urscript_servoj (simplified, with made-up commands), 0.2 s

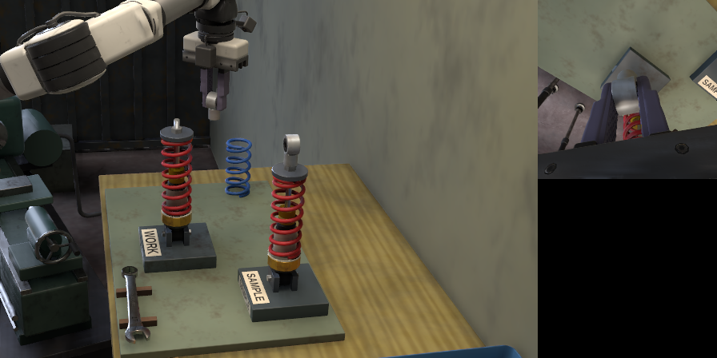R joints 36 113 -82 91 -67 97 -1, 743 119 282, 0 0 -100, 85 -52 0, 20. Torso joints 671. Base. Camera 709 -1298 798, 9 90 -43, 100 -8 5
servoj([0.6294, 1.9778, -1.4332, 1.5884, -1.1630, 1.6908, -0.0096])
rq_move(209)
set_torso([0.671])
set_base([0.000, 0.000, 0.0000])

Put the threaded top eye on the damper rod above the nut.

servoj([0.7103, 2.0017, -1.3427, 1.6093, -1.1249, 1.7694, -0.2037])
rq_move(232)
set_base([0.000, 0.000, 0.0003])
